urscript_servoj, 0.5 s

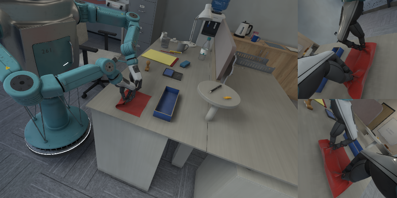R joints 78 11 -74 88 -136 67 -147, 567 61 46, 0 0 -100, 76 65 -1, 0, tips 13 37 125, 18 48 125, 5 48 125. L joints 99 49 -103 114 48 -52 57, 552 162 46, 0 0 -100, -92 40 0, 0, tips 13 -38 125, 19 -49 125, 4 -48 126. Torso joints 172. Base. Camera 879 -477 561, -26 74 -62, 88 45 16
servoj([1.3617, 0.1958, -1.2939, 1.5401, -2.3819, 1.1695, -2.5570]) # right
rq_move(255) # right
set_thumb([0.013, 0.037, 0.125]) # right
set_index([0.018, 0.048, 0.125]) # right
set_middle([0.005, 0.048, 0.125]) # right
servoj([1.7261, 0.8627, -1.7919, 1.9868, 0.8339, -0.8990, 0.9940]) # left
rq_move(255) # left
set_thumb([0.013, -0.038, 0.125]) # left
set_index([0.019, -0.049, 0.125]) # left
set_middle([0.004, -0.048, 0.126]) # left
set_torso([0.172])
set_base([0.000, 0.000, 0.0000])

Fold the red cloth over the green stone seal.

servoj([1.3654, 0.1852, -1.3357, 1.4903, -2.3980, 1.1240, -2.5184]) # right
set_thumb([0.017, 0.058, 0.118]) # right
set_index([0.019, 0.035, 0.119]) # right
set_middle([0.005, 0.041, 0.122]) # right
servoj([1.6892, 0.8404, -1.7926, 1.9426, 0.7921, -0.8911, 1.0311]) # left
set_thumb([0.016, -0.058, 0.118]) # left
set_index([0.020, -0.035, 0.120]) # left
set_middle([0.005, -0.041, 0.122]) # left
set_torso([0.171])
set_base([0.000, 0.000, 0.0001])
